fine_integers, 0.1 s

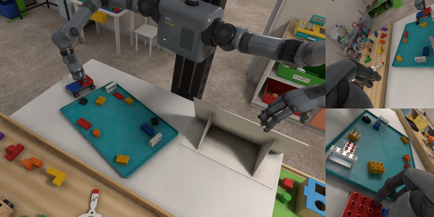R 486 -341 827, -5 -2 -100, 34 94 -3, 21, tips 15 20 123, 26 70 124, 6 45 64, -14 43 56. L 458 562 1161, 0 0 -100, -62 78 0, 96, tips 17 13 122, 29 -106 123, 6 -107 125, -18 -107 121. Base. Camera 1008 502 1607, -59 -36 -72, -59 80 8
48644,-34097,82651,-5359,-30468,369,2097,1454,2023,12297,2568,7036,12364,560,4504,6386,-1354,4264,5650,45843,56173,116141,10372,-29624,42,9600,1694,1266,12196,2906,-10600,12348,560,-10691,12459,-1799,-10700,12100,0,0,0

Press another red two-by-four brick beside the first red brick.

48389,-34343,81077,-5348,-30381,939,678,1803,3549,12006,2480,5881,12131,560,4456,6407,-1340,4276,5711,46142,55967,116144,10366,-29604,-1,9600,1694,1266,12196,2906,-10598,12349,560,-10691,12459,-1799,-10700,12100,1,-1,2
